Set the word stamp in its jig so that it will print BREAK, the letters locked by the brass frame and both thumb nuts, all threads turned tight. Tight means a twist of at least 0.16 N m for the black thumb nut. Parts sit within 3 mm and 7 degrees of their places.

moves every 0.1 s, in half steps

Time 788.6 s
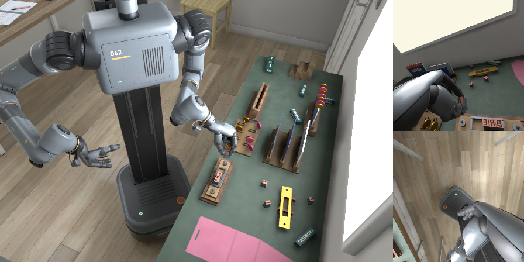C548 R426707409581540543455589503096t517487622i529606623m506607625r482607621e331660446 L531712422514594470401512490003t516468624i525441625m506455563r486458556e497693521

L498498498
hold
hold
L500502500
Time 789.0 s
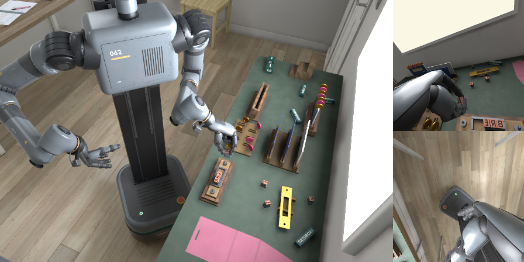C548 R425707409581540543455589503096t517487622i529606623m506607625r482607621e330660446 L530712422514594470401512491003t516468624i525441625m506455563r486458556e497693520

hold
hold
L500500502
L507498511500496500500
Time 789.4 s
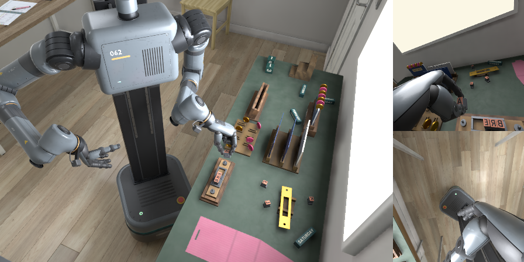C548 R425707409581540542455589504096t517487622i529606623m506607625r482607621e330660446 L530712422514594470401512490003t516468624i525441625m506455563r486458556e497693521

L513496520502494500500
L516498523502492500500
L516502523500492500500
L509502514
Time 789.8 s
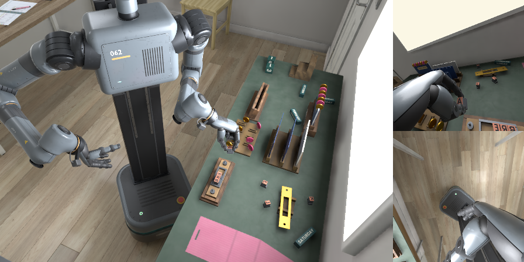C548 R425707409581540543455589504096t517487622i529606623m506607625r482607621e330660446 L533712427516594471402512485003t516468624i525441625m506455563r486458556e495692523

hold
L500500500500500498500
L500500500
hold
B500500498
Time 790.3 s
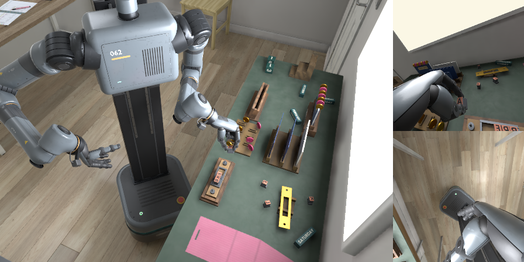C548 R425707409581540543455589503096t517487622i529606623m506607625r482607621e330660446 L534712427517594471402513485003t516468624i525441625m506455563r486458556e496691524

B500500488
B500500471
R498500500 L500500498 B500500454
B500500448
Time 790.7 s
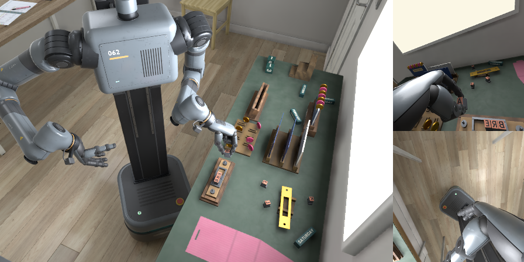C548 R420707411584540536455589507096t517487622i529606623m506607625r482607621e328660454 L529712420514594470401513492003t516468624i525441625m506455563r486458556e498691520

B500500454
B500500469
B500500488
R504500499 L502500502
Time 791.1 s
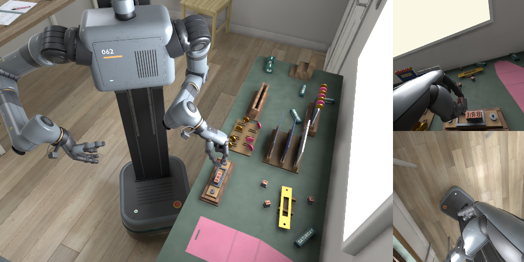C548 R412707413588540527456589512096t517487622i529606623m506607625r482607621e325660466 L522712411511594469401513503003t516468624i525441625m506455563r486458556e502691514

hold
hold
hold
hold
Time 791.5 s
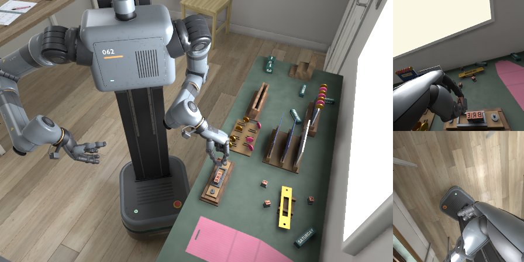C548 R413707413587540528456589511096t517487622i529606623m506607625r482607621e325660465 L522712412512594469401513502003t516468624i525441625m506455563r486458556e501691514

hold
L492498492500504502500
L484496483502506502500
L481500478500508500500
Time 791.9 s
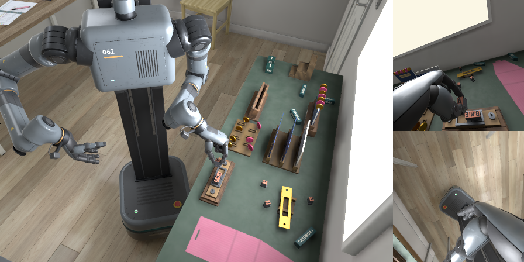C548 R413707413587540528456589511096t517487622i529606623m506607625r482607621e325660465 L521711411510595469401512504003t516468624i525441625m506455563r486458556e501692512

L481502478498508500500
L489502488
hold
hold
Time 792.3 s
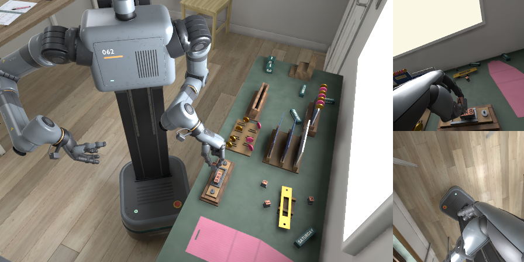C548 R413707413587540528456589511096t517487622i529606623m506607625r482607621e325660465 L518712407509594468401512508003t516468624i525441625m506455563r486458556e501693510

L500500500 B500500501
B500500511
B500500529
R502500500 L502500502 B500500547
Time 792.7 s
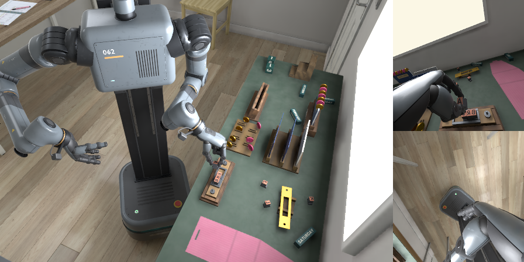C548 R415707412586540531456589510096t517487622i529606623m506607625r482607621e326660462 L520712410510594468401512504003t516468624i525441625m506455563r486458556e500693512

B500500553
B500500547
Lt505484495 B500500532
hold
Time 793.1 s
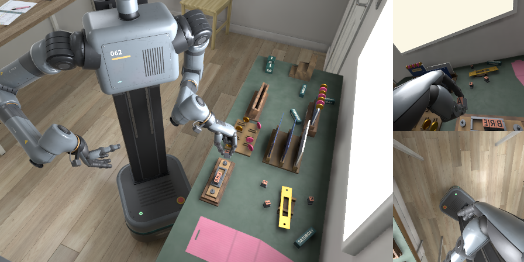C548 R426707409581540543455589503096t517487622i529606623m506607625r482607621e331660445 L531712422514594470401512490003t517468624i525441625m506455563r486458556e496693521

L496498499
hold
L500500500
hold
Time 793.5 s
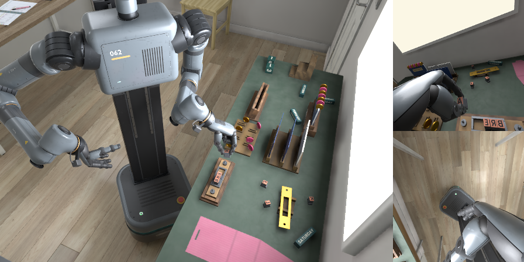C548 R426707409581540543455589503096t517487622i529606623m506607625r482607621e331660446 L530712422514594470401512490003t517468624i525441625m506455563r486458556e496693520

hold
Lt503484495
hold
hold
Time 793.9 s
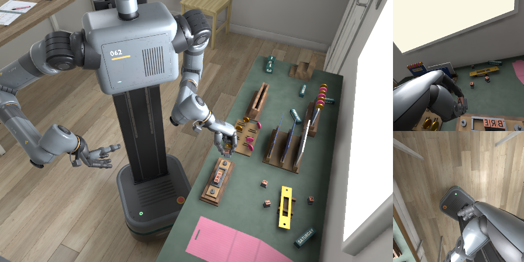C548 R426707409581540543455589503096t517487622i529606623m506607625r482607621e331660446 L530712422514594470401512491003t517468624i525441625m506455563r486458556e496693520

L507498511500496500500
L513496520502494500500
L516500525502492500500
L516504523500492498500
